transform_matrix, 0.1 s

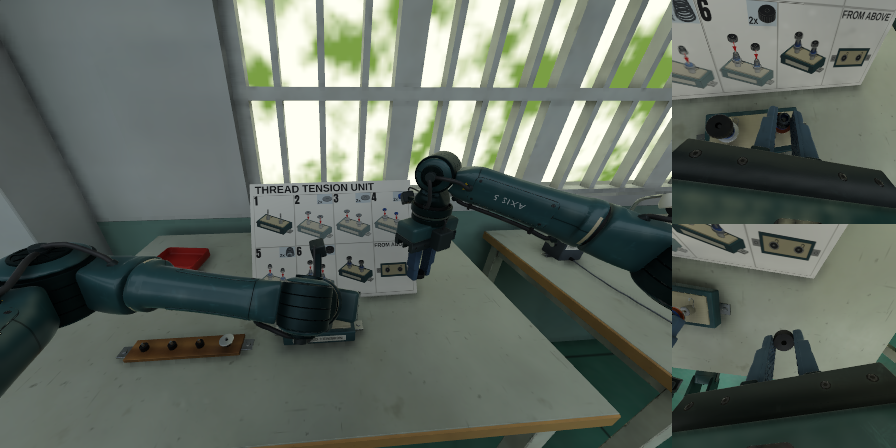R 508 -180 138, 0 0 -100, 44 -90 0, 24. L 481 -5 92, 72 -18 -67, -25 -97 -1, 18. Base. Camera 121 -1 450, 89 -1 -46, -1 -100 0
right matrix: 0.899 0.437 -0.004 0.508 0.437 -0.899 -0.005 -0.180 -0.006 0.003 -1.000 0.138; gripper: 0.024
left matrix: 0.646 -0.250 0.722 0.481 -0.171 -0.968 -0.182 -0.005 0.744 -0.005 -0.668 0.092; gripper: 0.018
base: 0.000 0.000 0.000

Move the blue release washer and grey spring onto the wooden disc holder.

right matrix: 0.899 0.438 -0.004 0.509 0.438 -0.899 -0.004 -0.180 -0.005 0.002 -1.000 0.138; gripper: 0.015
left matrix: 0.645 -0.250 0.722 0.481 -0.171 -0.968 -0.182 -0.005 0.745 -0.006 -0.668 0.089; gripper: 0.013
